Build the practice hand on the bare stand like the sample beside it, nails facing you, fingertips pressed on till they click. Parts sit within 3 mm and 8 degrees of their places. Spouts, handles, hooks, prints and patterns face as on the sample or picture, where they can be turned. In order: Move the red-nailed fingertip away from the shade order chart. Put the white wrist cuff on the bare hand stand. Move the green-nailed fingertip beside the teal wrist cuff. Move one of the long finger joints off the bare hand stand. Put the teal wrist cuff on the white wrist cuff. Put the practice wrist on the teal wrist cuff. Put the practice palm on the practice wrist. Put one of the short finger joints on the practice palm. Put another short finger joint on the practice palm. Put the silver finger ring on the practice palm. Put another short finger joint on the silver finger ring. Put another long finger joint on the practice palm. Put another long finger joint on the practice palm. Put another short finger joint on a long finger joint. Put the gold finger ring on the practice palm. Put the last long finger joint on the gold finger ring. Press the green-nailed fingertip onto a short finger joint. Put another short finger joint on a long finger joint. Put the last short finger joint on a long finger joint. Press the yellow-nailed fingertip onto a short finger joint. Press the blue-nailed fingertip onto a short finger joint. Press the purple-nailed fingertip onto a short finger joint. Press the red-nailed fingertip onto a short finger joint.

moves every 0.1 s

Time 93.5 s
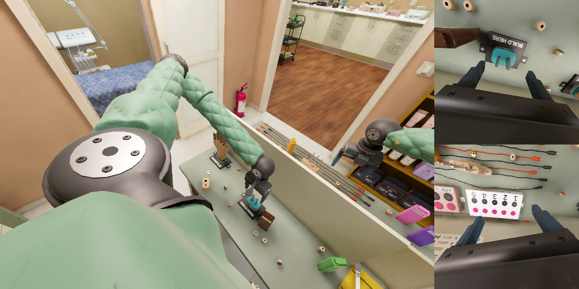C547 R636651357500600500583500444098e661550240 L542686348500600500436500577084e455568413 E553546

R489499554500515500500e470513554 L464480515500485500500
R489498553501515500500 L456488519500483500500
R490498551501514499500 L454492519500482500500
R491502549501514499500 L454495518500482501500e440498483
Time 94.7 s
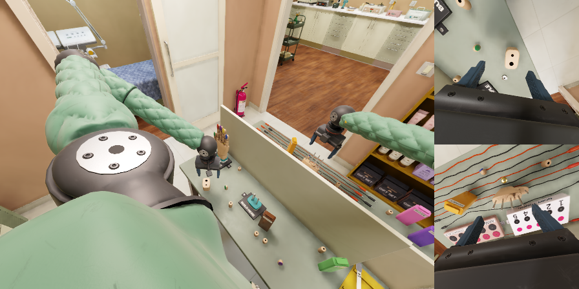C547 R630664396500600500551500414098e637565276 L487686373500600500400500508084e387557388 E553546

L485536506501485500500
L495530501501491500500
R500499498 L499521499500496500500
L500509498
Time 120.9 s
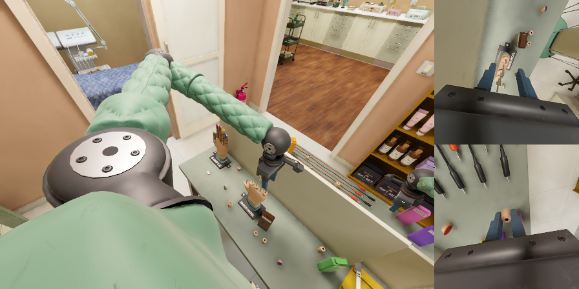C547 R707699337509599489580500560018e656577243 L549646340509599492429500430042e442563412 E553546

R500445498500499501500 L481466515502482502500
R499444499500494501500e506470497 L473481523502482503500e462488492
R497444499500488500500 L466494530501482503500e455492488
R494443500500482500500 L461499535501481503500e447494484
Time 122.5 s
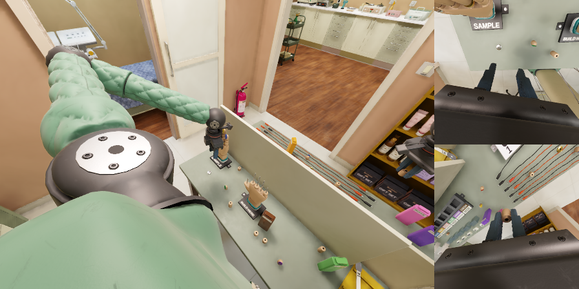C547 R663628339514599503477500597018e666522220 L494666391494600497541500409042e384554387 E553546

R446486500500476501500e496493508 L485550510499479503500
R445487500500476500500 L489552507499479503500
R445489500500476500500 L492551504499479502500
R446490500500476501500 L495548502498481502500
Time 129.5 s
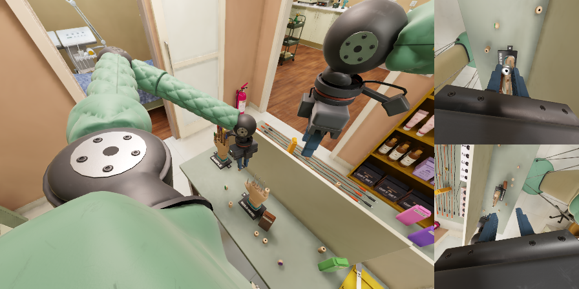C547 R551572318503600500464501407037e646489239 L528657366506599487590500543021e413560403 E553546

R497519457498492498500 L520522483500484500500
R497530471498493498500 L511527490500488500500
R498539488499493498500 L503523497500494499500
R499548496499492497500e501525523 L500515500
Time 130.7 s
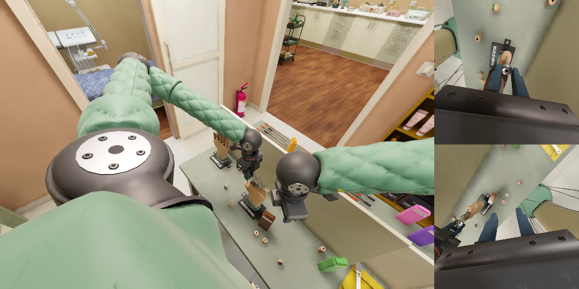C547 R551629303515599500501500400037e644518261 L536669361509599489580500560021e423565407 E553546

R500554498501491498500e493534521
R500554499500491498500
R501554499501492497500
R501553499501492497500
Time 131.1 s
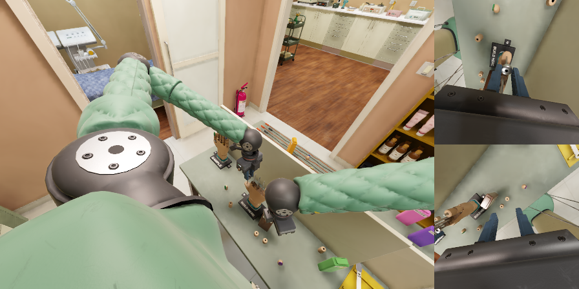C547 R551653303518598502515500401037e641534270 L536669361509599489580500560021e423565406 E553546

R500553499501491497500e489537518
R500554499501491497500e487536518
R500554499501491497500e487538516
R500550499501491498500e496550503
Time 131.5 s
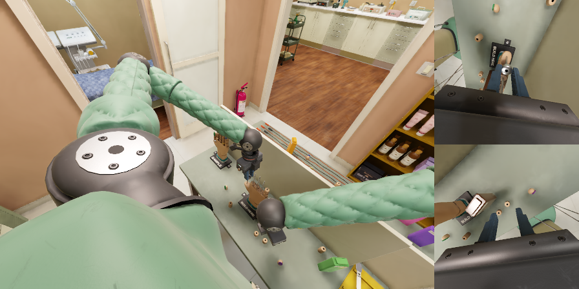C547 R551680303523597507529500404037e636550278 L536669361509599489580500560021e423565406 E553546

R500548499501492498500e501557495
R501539498501494498500
R500527498501497499500e499531496
R499515499e502524493
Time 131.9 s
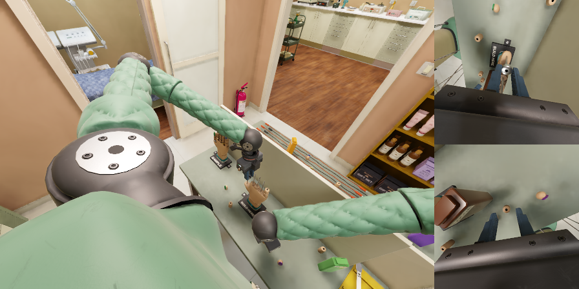C547 R551698303524597509537500407037e635569276 L536669360509599489580500560021e423565406 E553546

Re502512495
hold
R499498499
hold
hold
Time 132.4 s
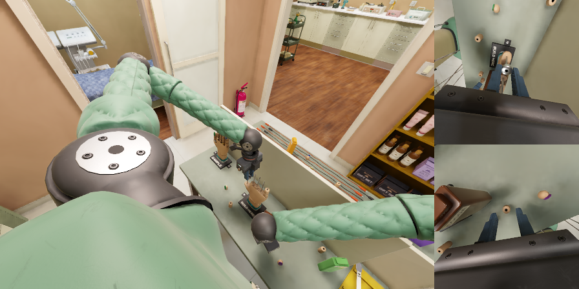C547 R551699303524597510537500407037e636572275 L536669361509599489580500560021e423565406 E553546

R502506500500500500491 L500503498
R503513502e504519491 L499507497
R503517502e508531483 L499509498
R502519500e504529487 L500509498
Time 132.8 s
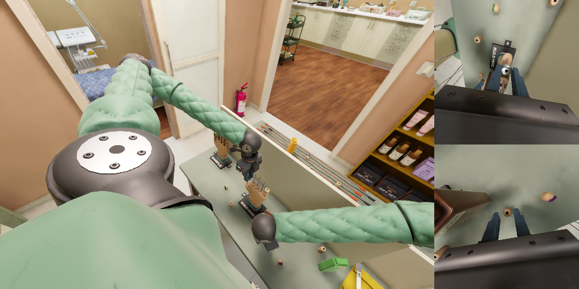C547 R553704305524597509537500407028e638579271 L536672360509599489580500560021e424566407 E553546

R500518498 L500516498
R499514499 L499522499
R499507500 L498519499
L499513499
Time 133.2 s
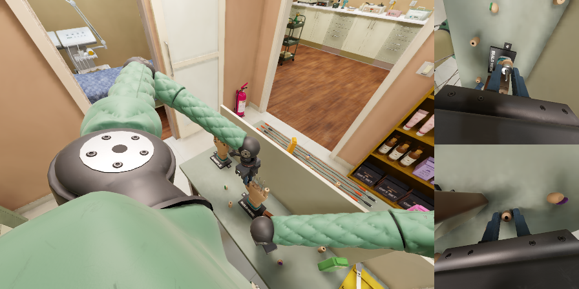C547 R552710305524597509537500407028e637585270 L536680360508599489580500560021e426569407 E553546

hold
L500500498
hold
hold
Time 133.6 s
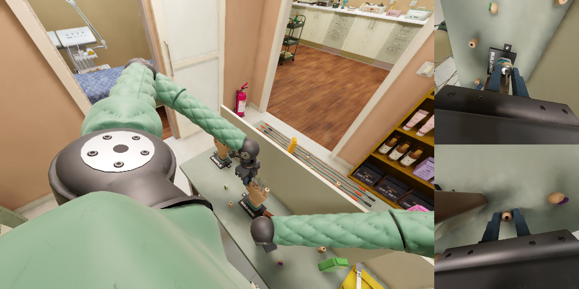C547 R553710305524597510537500407028e637585270 L536682360509599489580500560021e427570407 E553546

hold
R500499499500500500472 L500500498501500500520
hold
L500499498
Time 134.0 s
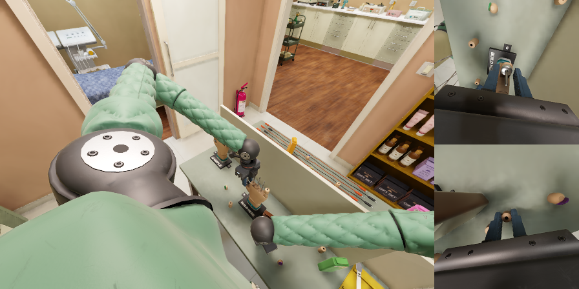C547 R553711305524597509537500407019e637585270 L536682360509599489580499560040e427570407 E553546

Le506497502
hold
hold
L499497498
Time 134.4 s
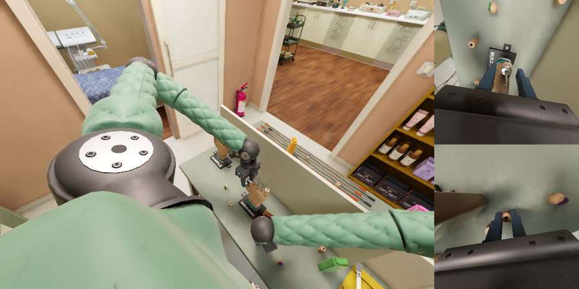C547 R553711305524597510537500407018e637585270 L536682360509599489580499560041e428569408 E553546

L499488499
R498497498 L500477499
R496489498 L500467499
R494479498 L500458500500500501500
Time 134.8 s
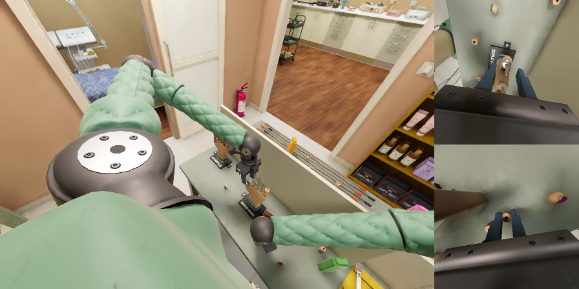C547 R552710304524597509537500407018e637584270 L536676360509599490580499560041e424566407 E553546

R495466498500503500500 L499451502
R498455498500506500500 L500446504501501501500
R500449498500508500500 L501445505502500501500e491483498
R501445497500509500500 L502443506502500502500e493483499
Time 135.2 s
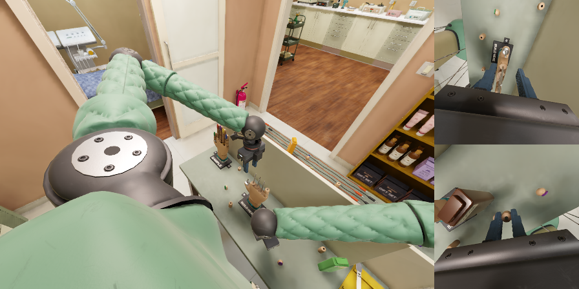C547 R551691304525597508530500405018e641574269 L536652363507599491580500560041e418560405 E553546

R501445497500509500500 L503443508e495486498
R500444498500509500500 L503442509501500501500e494487498
R499445498500509500500 L504443510502500501500e498486500
R500444498500509499500 L506443511502500501500
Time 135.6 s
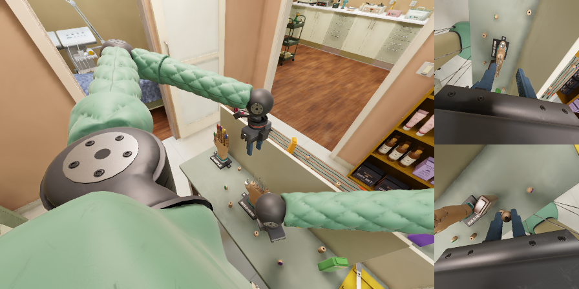C547 R551671304525597505519500402018e645561267 L537631366506600492580500560041e415553404 E553546

R500443498500509499500e505466496 L508443513501500501500
R500446498500509500500e505467495 L509446514501500502500e504494503
R500445500500509500500 L511446516502500502500
R499445500500509500500 L513448517e516485505
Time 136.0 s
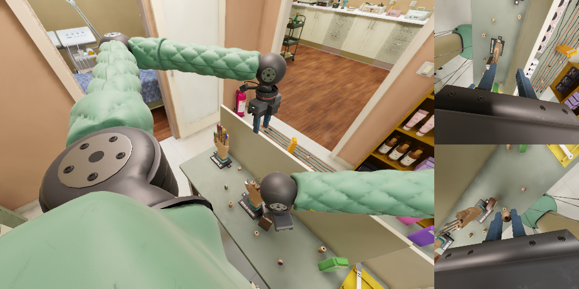C547 R551644304526597502504501400018e647546264 L541604374504600495580500560041e417549405 E553546

R499444500499509500500 L516448521502500501500
R499445501500509500500 L519450523502500501500
R498445503500509500500 L522456526
R498446505500509500500 L525460529502500501500
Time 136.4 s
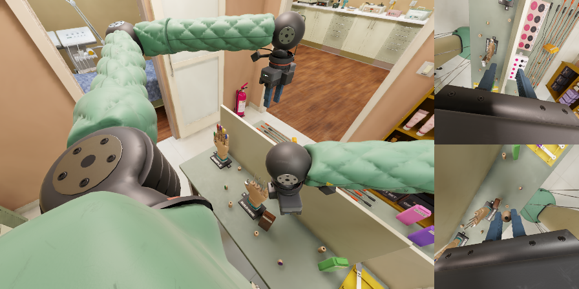C547 R550620305526597498491500400018e648532261 L549584385503600497580500560041e424542408 E553546

R497445508500509500500e498469495 L528465533502500502500
R497447510500509500500e495470497 L531471535502500501500
R495449515500509500500e492473501 L532480535502500501500
R494454522500509500500 L530487532
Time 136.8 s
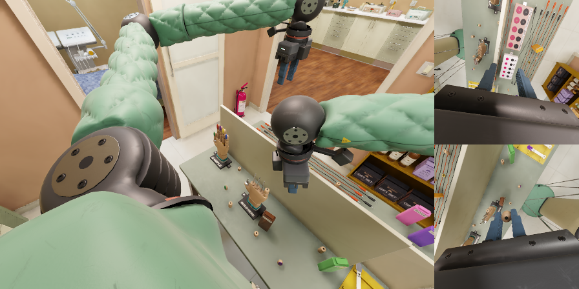C547 R549598310525597495477500403018e645519260 L562572400500600499580501560041e437537411 E553546

R491466532500509500500 L524492525
R489482540500508500500 L515497515502500500500
R486493548500508500500 L506499506
R486501550500509500500
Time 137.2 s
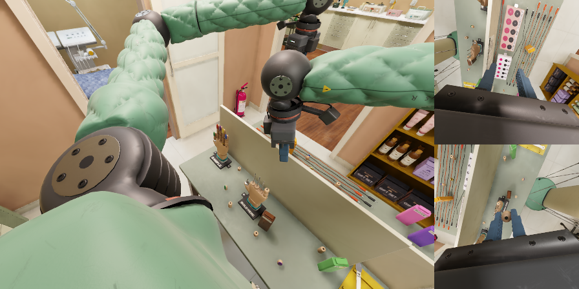C547 R544589328524597490465499406018e636515268 L569570408500600500580500560041e444536412 E553546

R487506549501509499500 L499498498
R487509549501509499500 Le505499501
R488515547501508500500
R490524543501508500500
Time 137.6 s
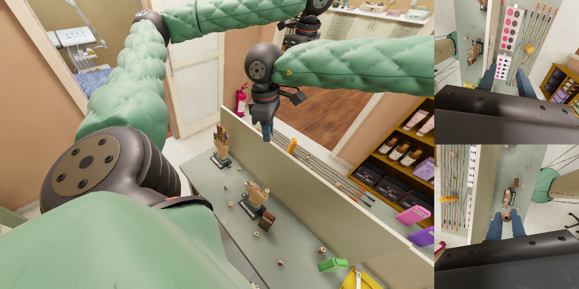C547 R539593349523596487453499412018e626519281 L569571408500600500580500560041e445536411 E553546

R492535533501509500500
R495544522501509500500
R497550509502508500500
R499554501501509500500 L500498497
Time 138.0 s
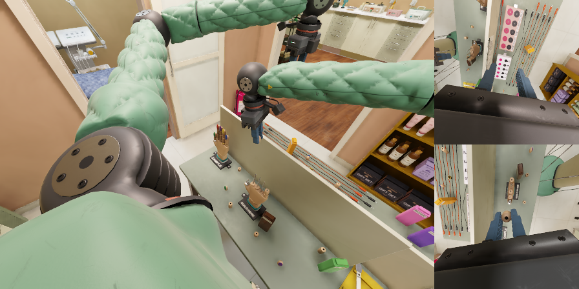C547 R536612359521597484442500419018e620530288 L570571407500600500580500560041e445536411 E553546

R500554497501509500500
R499553497501508500500
R499554497501509500500
R499553498500509500500
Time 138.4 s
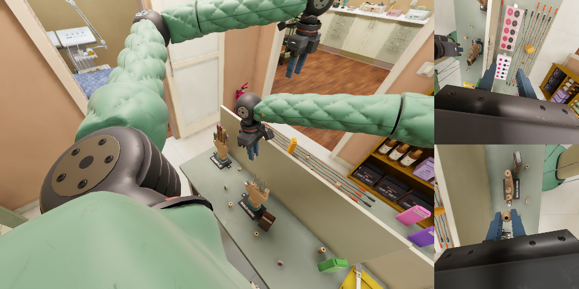C547 R536635359519597482431500427018e618544291 L569571407500600500580500560041e445536411 E553546

R499553499500509500500
R499552498500508500500
R500549498501508500500
R499543497501507500500
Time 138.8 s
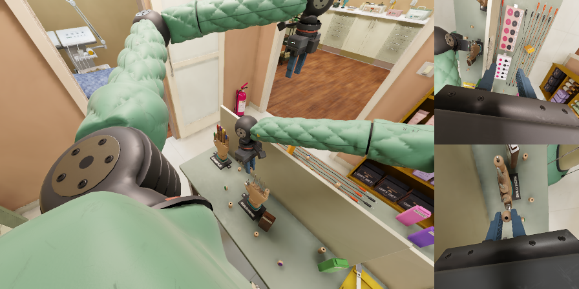C547 R536658359516596480422500437018e616558293 L569571407500600500580500560041e445536411 E553546

R499531498
R500519498
R500508498
hold
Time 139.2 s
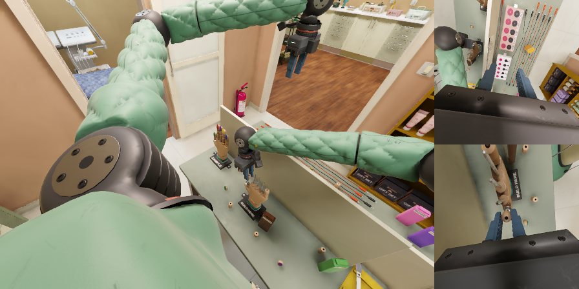C547 R536668359516597479420500439018e614565293 L569571407500600500580500560041e445536411 E553546

hold
R500498499500501500500
hold
hold
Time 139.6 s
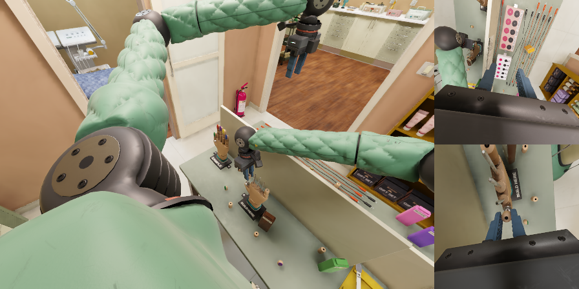C547 R536668359516597479420500440018e615565293 L569571407500600500580500560041e445536411 E553546

hold
hold
R499498498 L499498497
hold
R499498498
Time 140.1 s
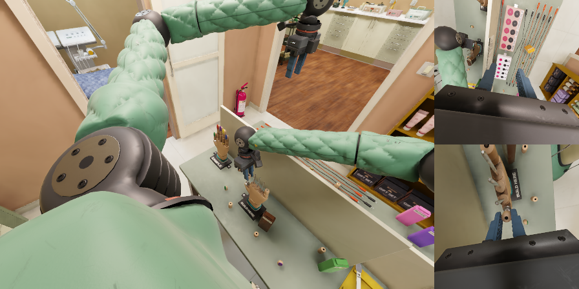C547 R536668359516597479420500440018e614565293 L569571407500600500580500560041e445536411 E553546

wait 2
R500499498
R500503499
R501506499
R501508499
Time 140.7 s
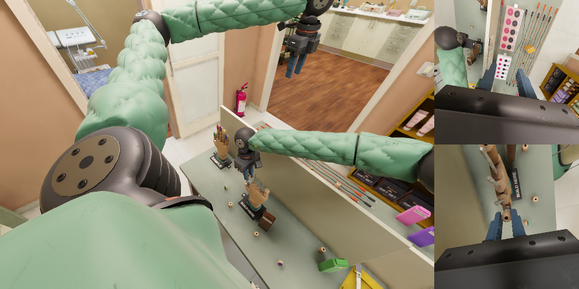C547 R536670359516597479420500440018e614566293 L569571407500600500580500560041e445536411 E553546

R500509498
R499513498
R499517499
R500516499
